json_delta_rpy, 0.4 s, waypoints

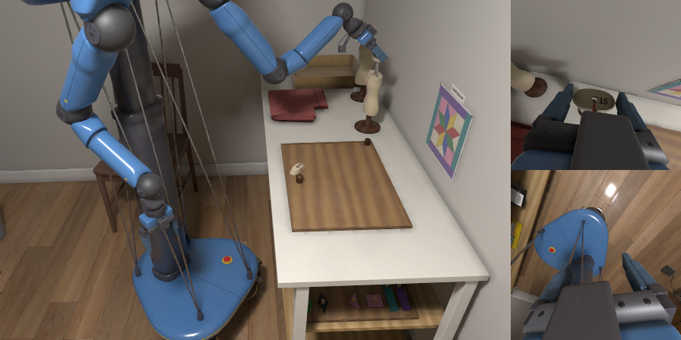R 92 -216 732, 0 0 -100, -27 -96 0, 94. L 506 684 1127, 59 40 -70, 56 -83 0, 81. Base. Camera 839 -885 1683, -41 70 -58, 88 48 -3

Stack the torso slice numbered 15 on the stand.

{"right": {"position": {"x": 0.1, "y": -0.1, "z": 0.0}}, "left": {"position": {"x": 0.3, "y": -1.0, "z": -22.6}, "rotation": {"roll": 0.0, "pitch": 0.0, "yaw": 0.5}, "grip": 0.84}, "base": {"forward": 0.0, "left": 0.1, "turn_left": 0.0}}
